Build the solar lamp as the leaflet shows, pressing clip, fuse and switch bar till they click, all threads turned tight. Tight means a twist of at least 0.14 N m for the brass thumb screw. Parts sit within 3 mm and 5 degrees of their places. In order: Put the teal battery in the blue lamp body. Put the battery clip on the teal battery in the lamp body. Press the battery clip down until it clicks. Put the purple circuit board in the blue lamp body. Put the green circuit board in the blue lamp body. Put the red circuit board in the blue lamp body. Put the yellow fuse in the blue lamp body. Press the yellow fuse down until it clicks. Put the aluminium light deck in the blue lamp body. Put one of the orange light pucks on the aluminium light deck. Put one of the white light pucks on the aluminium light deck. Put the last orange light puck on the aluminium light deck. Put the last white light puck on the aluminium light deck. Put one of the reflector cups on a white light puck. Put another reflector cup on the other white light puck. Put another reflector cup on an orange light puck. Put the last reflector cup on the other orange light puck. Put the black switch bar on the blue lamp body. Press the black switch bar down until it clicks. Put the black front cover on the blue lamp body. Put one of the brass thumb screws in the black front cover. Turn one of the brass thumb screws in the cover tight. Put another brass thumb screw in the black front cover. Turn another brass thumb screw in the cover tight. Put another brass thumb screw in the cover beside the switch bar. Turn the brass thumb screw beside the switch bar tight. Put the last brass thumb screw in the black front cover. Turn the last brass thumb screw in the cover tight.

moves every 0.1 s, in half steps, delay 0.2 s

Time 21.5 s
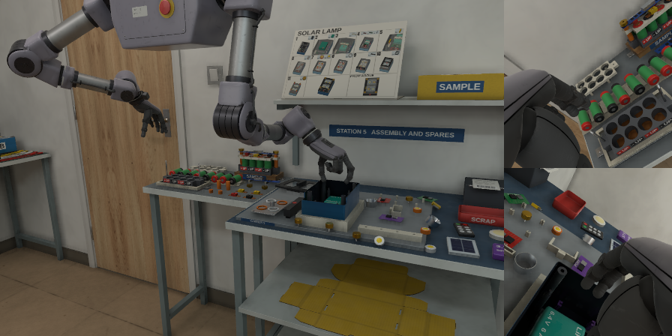C514 R566582542509600503587494451061t515508624i524586626m505582624r489540566l473537559e490527488 L404552625500600500452500412096t515512623i526395624m505394625r484394622l460398603e328482556

Rt500487498i501511498m500479461
hold
hold
Rt500499500m500500498
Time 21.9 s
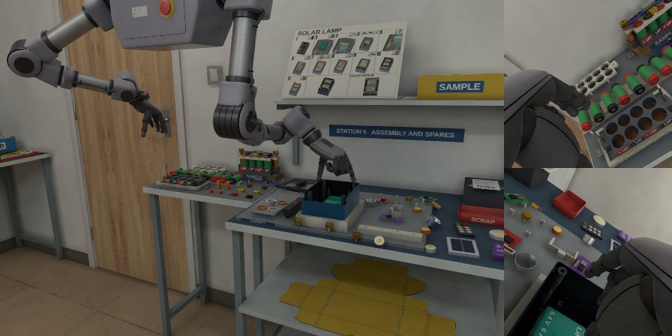C514 R566582542509600503587494451070t515489623i526604625m505544579r489540566l473537559e490527488 L404552625500600500452500412096t515512623i526395624m505394625r484394622l460398603e328482556

R503498499t500501500i500499500
R512484497500502500500t500505501i499496500
R529470494503504499500t500508501i499493500
R559474489510506498500t500511501i499493499
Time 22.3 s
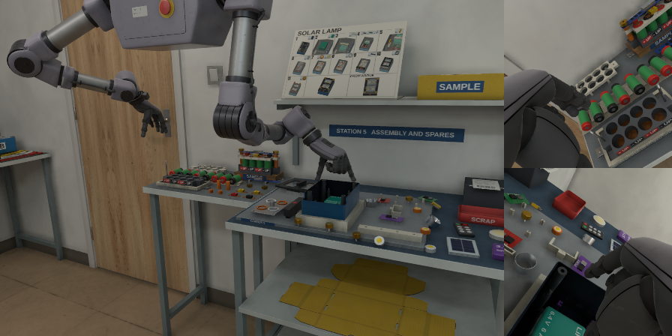C514 R566582542509600503587494451068t515488623i525600626m505543575r489540566l473537559e490527488 L404552625500600500452500412096t515512623i526395624m505394625r484394622l460398603e328482556

R585492481513510500500t500512501
R600502478514510498500i499495499
R603502477514512498500t500505499i499493500
R600504478515512496500t500506499i499491500
